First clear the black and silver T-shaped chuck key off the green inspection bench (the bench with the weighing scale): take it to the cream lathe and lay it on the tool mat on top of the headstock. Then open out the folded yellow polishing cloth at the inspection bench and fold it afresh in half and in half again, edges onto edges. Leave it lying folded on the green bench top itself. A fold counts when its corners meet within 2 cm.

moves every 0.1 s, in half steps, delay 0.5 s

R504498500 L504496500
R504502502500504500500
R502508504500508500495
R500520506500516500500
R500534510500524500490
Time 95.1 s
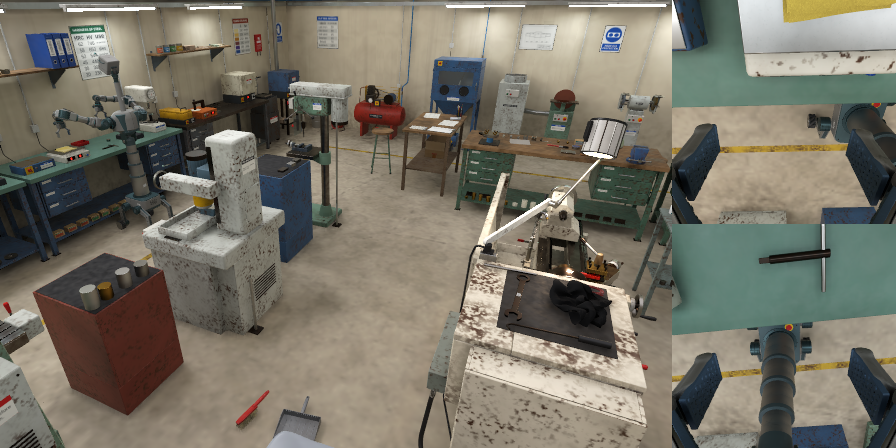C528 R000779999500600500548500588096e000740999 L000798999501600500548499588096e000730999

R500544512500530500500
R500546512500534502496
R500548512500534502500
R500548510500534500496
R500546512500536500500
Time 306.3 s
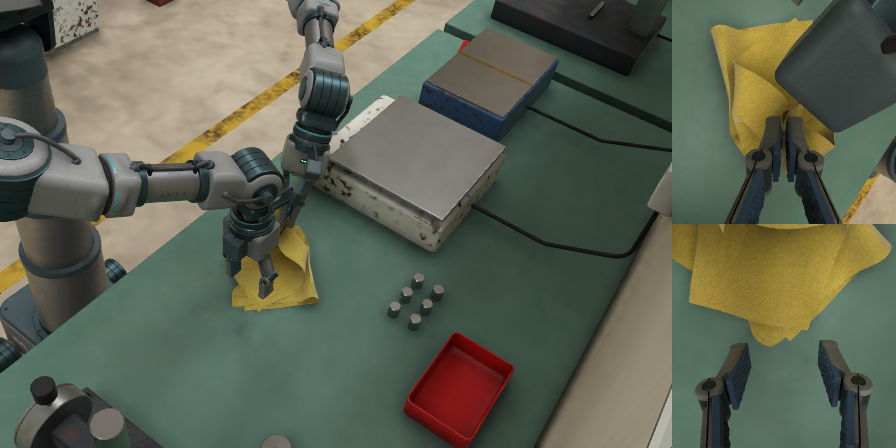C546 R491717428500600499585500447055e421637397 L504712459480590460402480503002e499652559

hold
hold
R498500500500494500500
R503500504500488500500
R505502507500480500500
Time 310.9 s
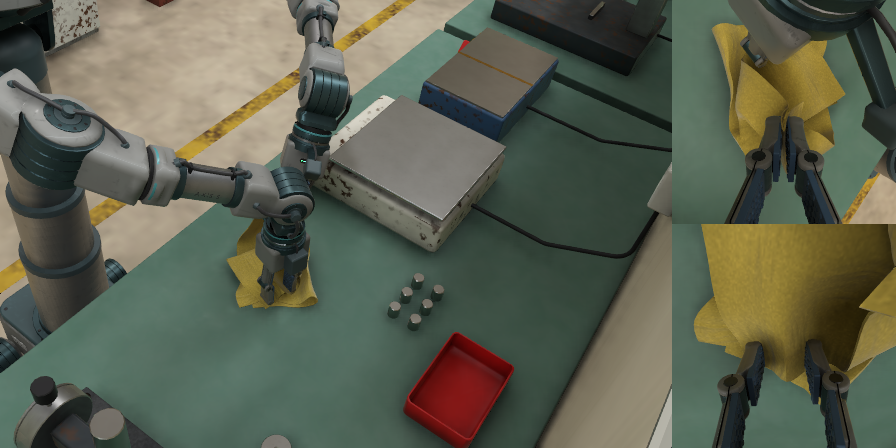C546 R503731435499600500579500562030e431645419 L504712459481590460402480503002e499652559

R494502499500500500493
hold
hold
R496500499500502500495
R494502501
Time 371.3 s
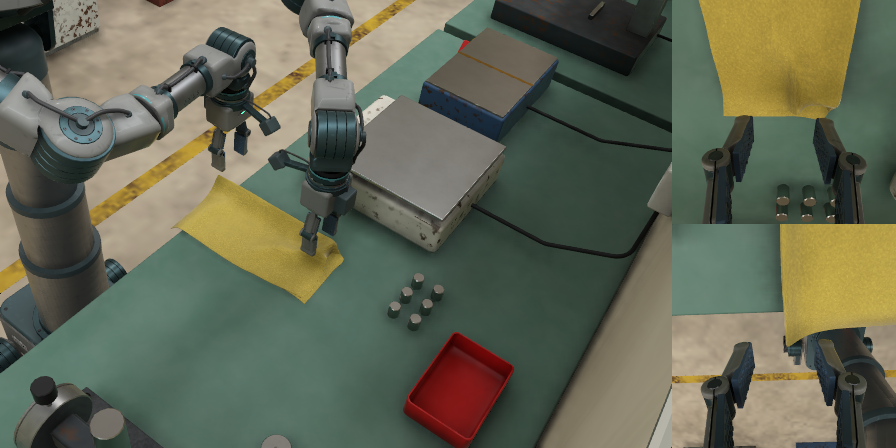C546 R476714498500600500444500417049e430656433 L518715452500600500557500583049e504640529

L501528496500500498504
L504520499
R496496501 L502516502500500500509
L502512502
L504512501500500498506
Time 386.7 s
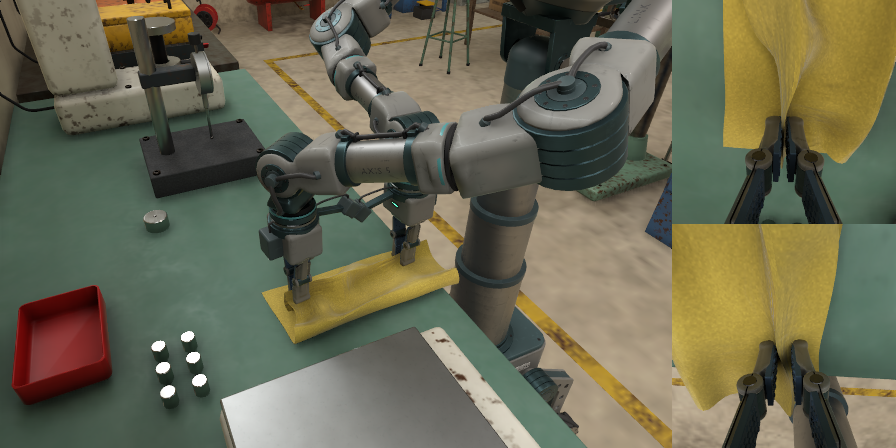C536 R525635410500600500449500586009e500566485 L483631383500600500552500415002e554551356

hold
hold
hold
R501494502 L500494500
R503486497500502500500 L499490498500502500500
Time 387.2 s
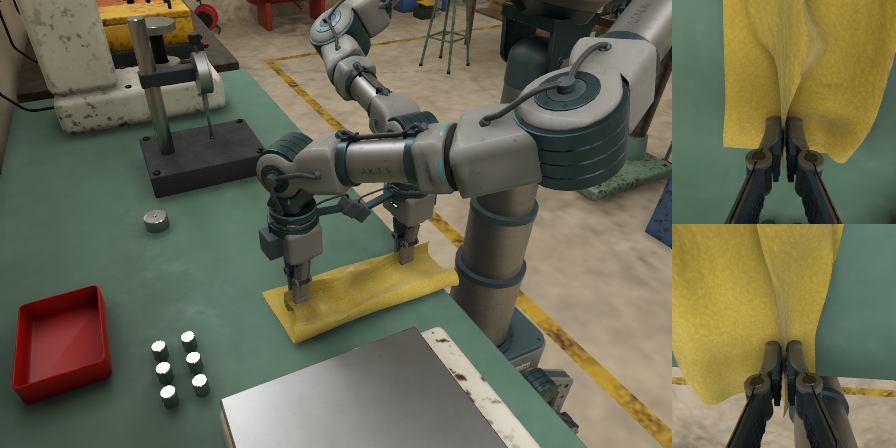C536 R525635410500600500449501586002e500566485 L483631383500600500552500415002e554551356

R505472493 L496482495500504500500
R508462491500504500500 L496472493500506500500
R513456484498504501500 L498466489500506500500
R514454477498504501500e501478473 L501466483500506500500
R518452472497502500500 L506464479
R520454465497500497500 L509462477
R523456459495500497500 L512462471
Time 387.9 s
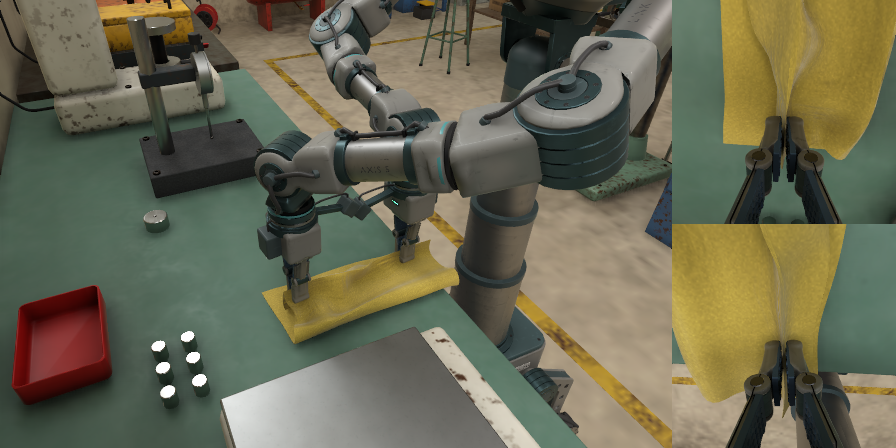C536 R525633409500600500450501587002e500566484 L482630382500600500551500414002e554550356

R527462458493500498500 L518468469e516478478
R527472455492500497500 L523476459
R529480451490500495500 L528482452
R529492451488500495500 L531492450500500500500
R529500451486500496500 L531502450
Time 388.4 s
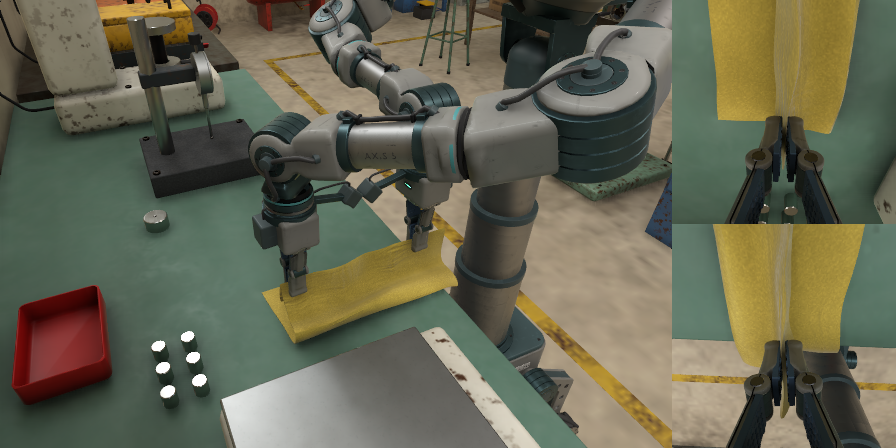C536 R529620401501600498452503588002e502560476 L483620376500600500548500412002e557545350

R529510454485500495500 L529512454
R526516459488500495500e527506482 L524516458
R519514470489502496500e519504486 L519514467
R513508484492500497500 L513508481
R506504495496500498500 L508502493
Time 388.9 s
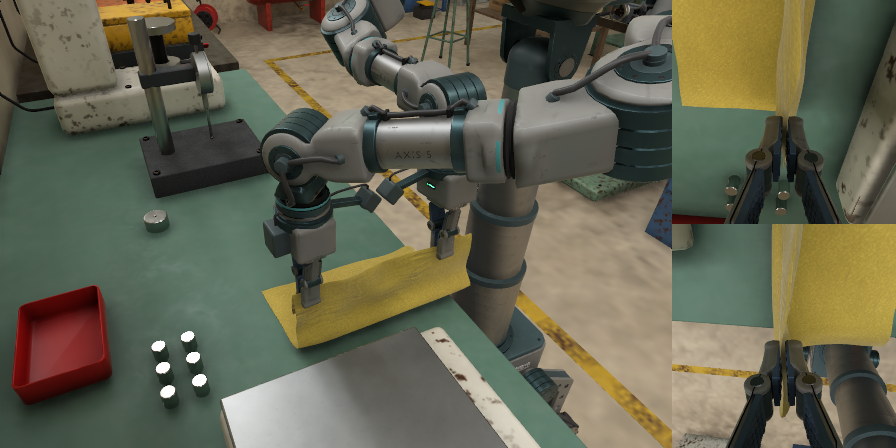C536 R536616389505599491452510587002e507559469 L489616365500600500548500412002e564541344

hold
hold
hold
hold
hold
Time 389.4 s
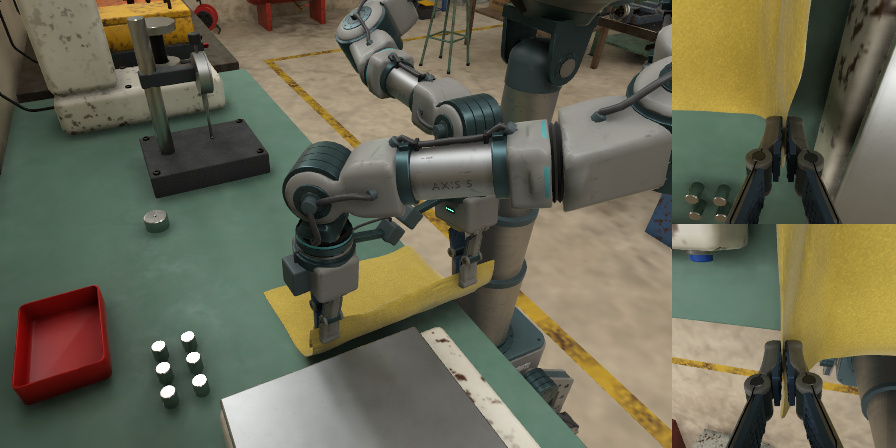C536 R542619378508598481453520586002e512561465 L494620354500600501548500412002e570542341

hold
R498496504
hold
hold
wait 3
R499496508 L498496510
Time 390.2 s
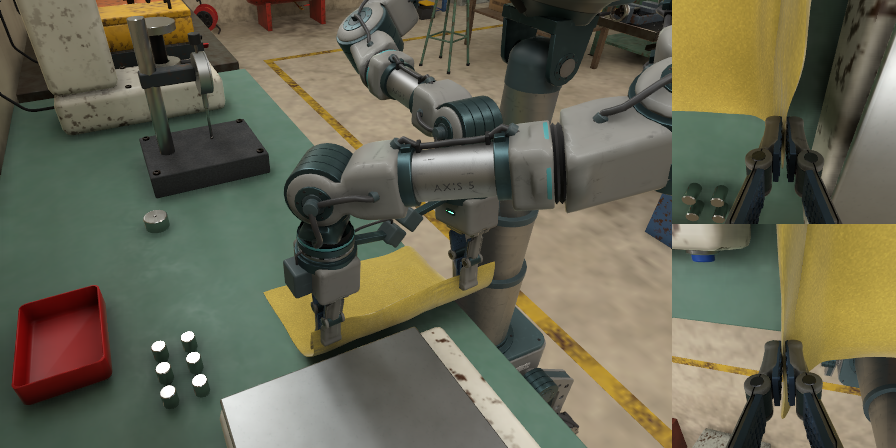C536 R542620378508598481453521586002e513561465 L494621354500600500548500412002e570542341

R495496515503500500500 L493496517
R488498526505500503500 L488496529498500501500
R485498534508500503500 L483496538
R481502540511500504500 L478500545
R480506541512500505500 L477504546
R480512541512500505500 L478510545
R480516541512500505500 L478514542
R483522538511500504500 L480522538e470510526
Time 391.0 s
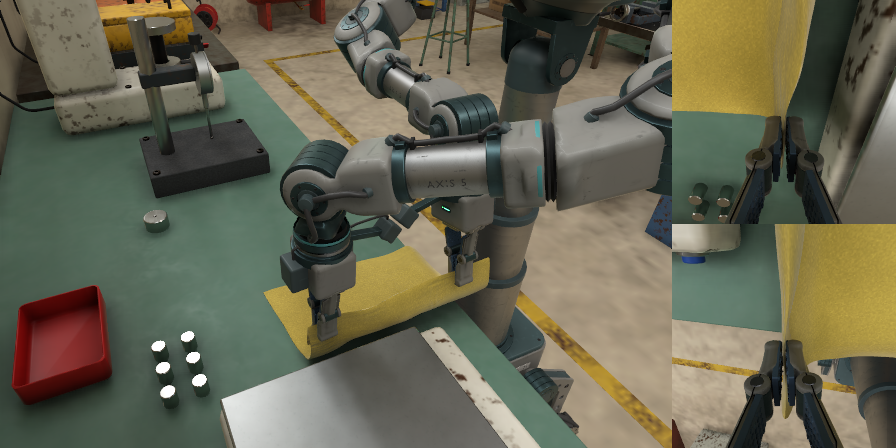C536 R540620381507598483453519586002e511561466 L493621357500600500548500412002e569543342

R485528534510500505500 L483528536
R485532531507500505500 L485530531
R488532526505500503500 L489530528
R492524518504500502500 L493524519
R496516511 L496516511
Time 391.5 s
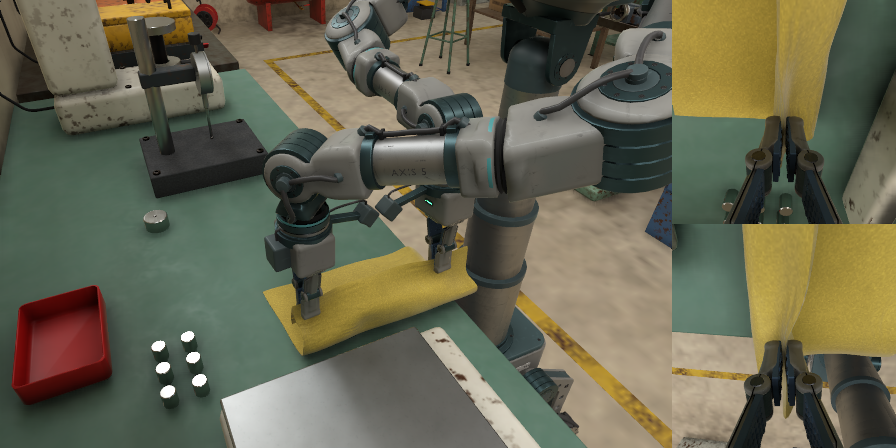C536 R534623392503600494452507588002e507562471 L486624369500600500548500412002e559546349

R498506507 L500504506
L501498504
hold
hold
hold
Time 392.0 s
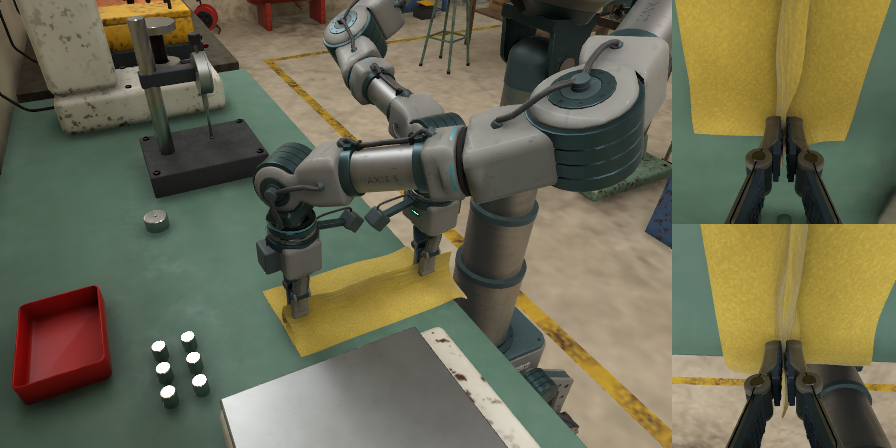C536 R531631398501600500452500588002e507565474 L483632376500600500548500412002e555550355

hold
R501498504 L498498504
R500500506500502500500 L498500507500502500500
R496504511500504500500e496498501 L497504508500504500500
R495508512500506500500 L495506510500506500500
R496510511 L495508510500506500500
R499510508500502500500 L497508508
R500508506 L500508506
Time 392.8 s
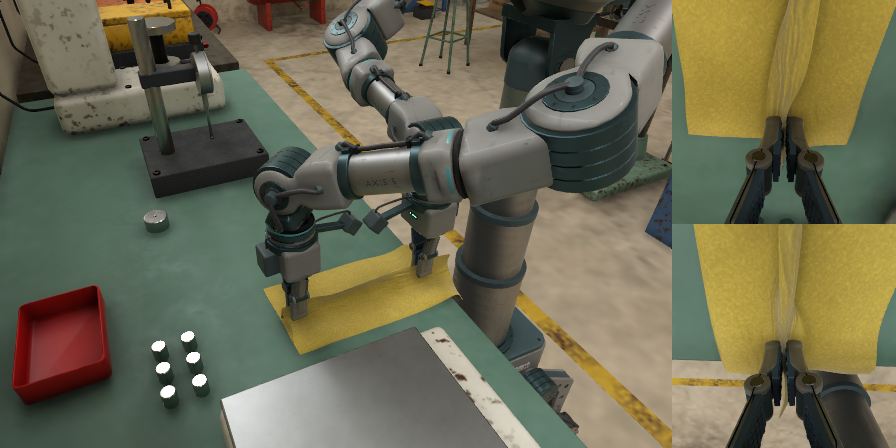C536 R530632399500600500452500588002e507565474 L482633376500600500548500412002e555550355

R500504506500502500510 L498504504498500501510
R501502510 L498500507
R498500513500500500519 L496500511500500500517
R496498514 L496500514
R495500515500500500513 L496500511500500500513
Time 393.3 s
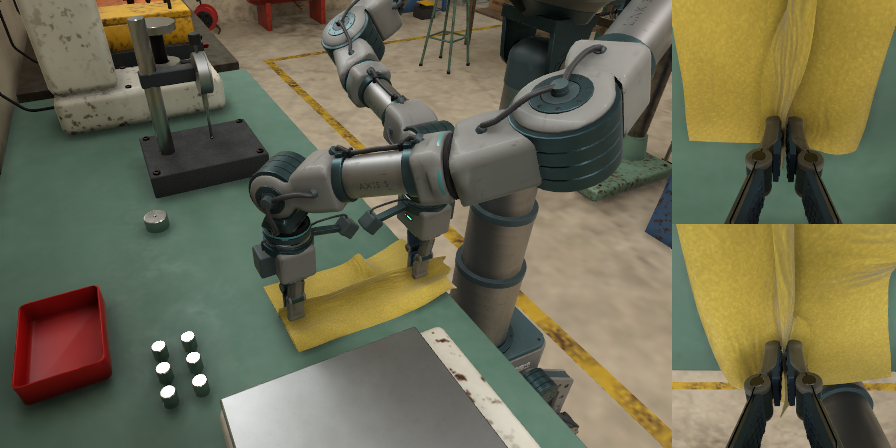C536 R529635400500600500455500590002e506566476 L481635378500600500544500410002e553552357

R496500514 L498500513
R496500514500500500512 L498502513500500500513
R496500514 L496502514
R495502515500500500512 L498502513500500500513
R495502512 L496502514
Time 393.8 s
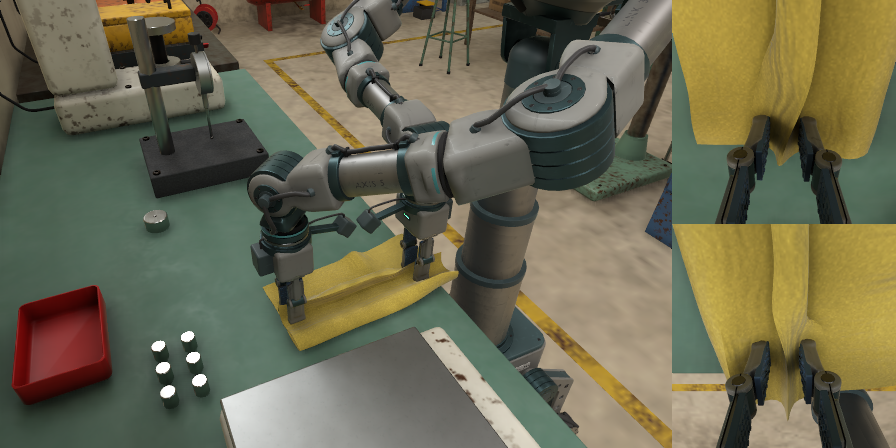C536 R528635402500600500456500590023e505566477 L480636380500600500544500410023e552552359

R495500512 L498502513
L498498510
R500494506 L501494504
R500482503 L501482502
R500468500 L503468500
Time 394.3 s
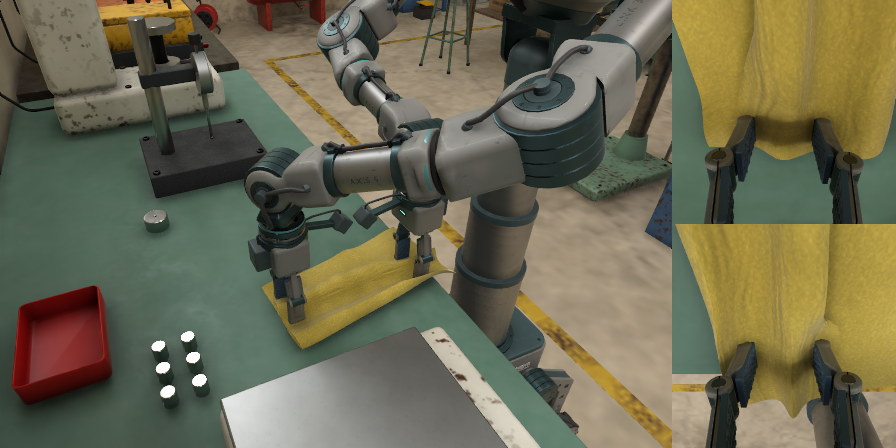C536 R527636406500600500456500590053e503567481 L479636383500600500544500410053e550553361

R503454500 L503454500
R504446499 L504446499
R503442497e487472488 L503442497
R503446497 L503446500
R503458500 L503458500
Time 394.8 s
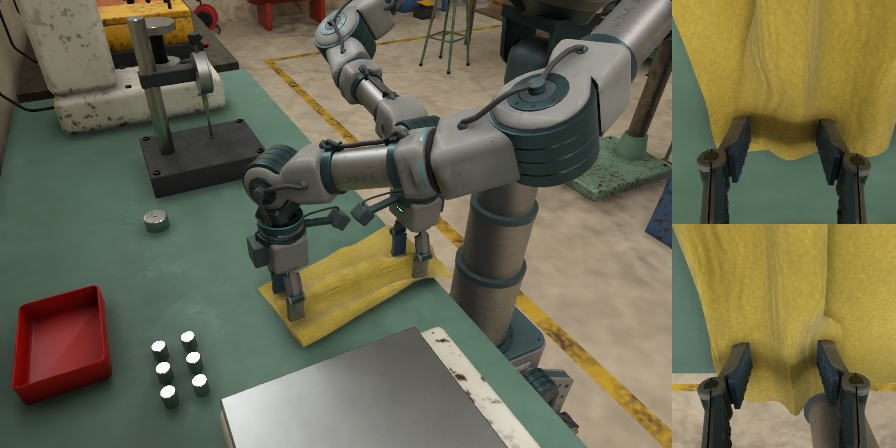C536 R526634407500600500456500590053e502566481 L478634384500600500544500410053e550552360

R503474503 L503472500
R501486502 L501486502
hold
hold
L503496503
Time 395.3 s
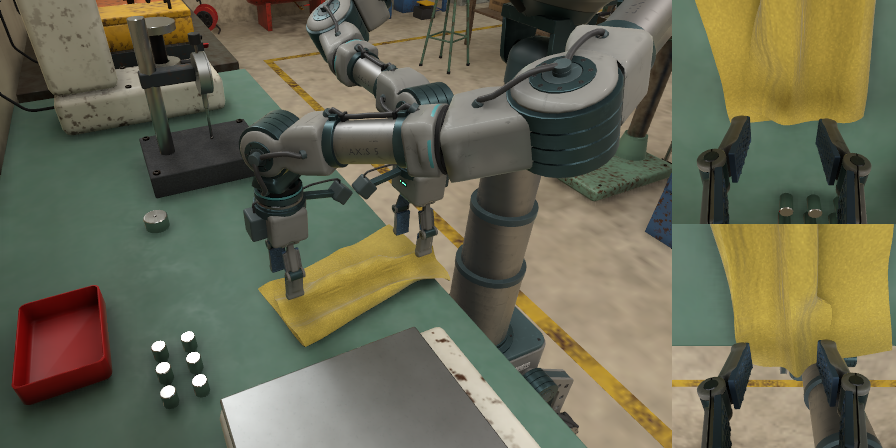C536 R527621405499600499456500590053e499560480 L479621383500600500544500410053e552546355

hold
hold
R501500504 L503500503500494500500
R501504507500498500497 L505504503500488500500e498498501
R501510507 L511510506498480501500
R499514508503496500497 L514514507498472501503
